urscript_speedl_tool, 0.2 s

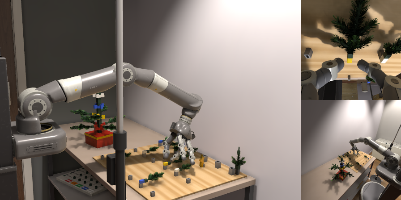R 100 607 1569, -40 84 -36, 58 -7 -81, 26, tips 0 -26 176, 30 125 157, 0 23 178, -30 124 157. Base. Camera 1436, 0 21 98, 100 -1 0

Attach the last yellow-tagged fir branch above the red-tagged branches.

speedl(in_tool([0.018, 0.000, 0.031, 0.02, -0.06, -0.01]), a=5)
rq_move(213)
set_thumb([0.000, 0.000, 0.000])
set_index([0.000, 0.000, 0.000])
set_middle([0.000, 0.000, 0.000])
set_ring([0.000, 0.000, 0.000])
set_base([0.000, 0.000, 0.00])
